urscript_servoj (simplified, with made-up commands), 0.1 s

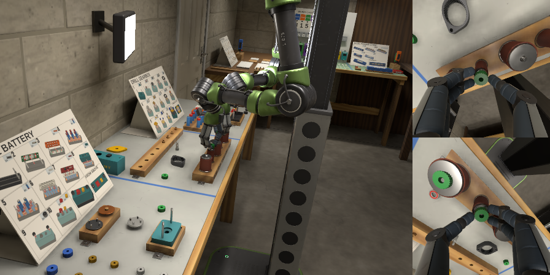R joints -61 -24 113 -39 -96 -82, 244 -68 106, -1 0 -100, -77 63 1, 23, tips 0 -21 144, 12 20 146, -12 18 146. L joints -20 -27 115 39 -95 82, 241 91 106, 0 1 -100, -49 -87 -1, 23, tips 0 21 145, 12 -20 146, -12 -19 146. Torso joints 836. Base. Camera -20 1394 648, 20 -91 -36, -97 -24 8
right: servoj([-1.0602, -0.4157, 1.9809, -0.6832, -1.6784, -1.4329])
right: rq_move(209)
right: set_thumb([0.000, -0.021, 0.144])
right: set_index([0.012, 0.020, 0.146])
right: set_middle([-0.012, 0.018, 0.146])
left: servoj([-0.3508, -0.4668, 2.0133, 0.6808, -1.6531, 1.4348])
left: rq_move(209)
left: set_thumb([0.000, 0.021, 0.145])
left: set_index([0.012, -0.020, 0.146])
left: set_middle([-0.012, -0.019, 0.146])
set_torso([0.836])
set_base([0.000, 0.000, 0.0000])

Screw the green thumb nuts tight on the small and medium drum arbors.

right: servoj([-1.0222, -0.5367, 2.0579, -0.6336, -1.1983, -1.9648])
right: rq_move(205)
right: set_middle([-0.012, 0.020, 0.146])
left: servoj([-0.3973, -0.5881, 2.0858, 0.6271, -1.1661, 1.9734])
left: rq_move(207)
